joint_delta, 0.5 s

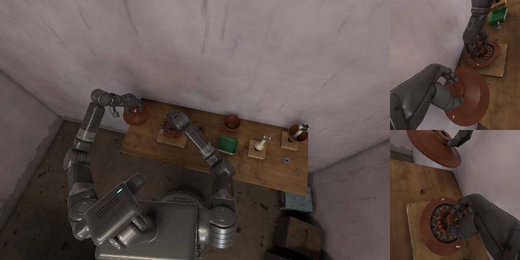R joints 45 8 -46 85 29 -75 13, 534 26 921, 0 -1 -100, 83 56 0, 27, tips 15 25 124, 24 67 125, 7 67 125, -10 42 56, -22 41 51. L joints 54 36 -33 80 73 -82 -31, 561 225 1012, 0 0 -100, -57 82 0, 37, tips 15 -21 124, 24 -72 125, 6 -73 125, -10 -43 56, -22 -42 51. Torso joints 363. Base. Camera 17 -142 1988, 42 3 -91, 6 -100 -1

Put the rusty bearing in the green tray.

R509501505514505482504484t503527491i497484495m499487495r500501499l500500499 L500501501503500499502485t503468490i498516496m499516495r500501500l500500500 B500500500
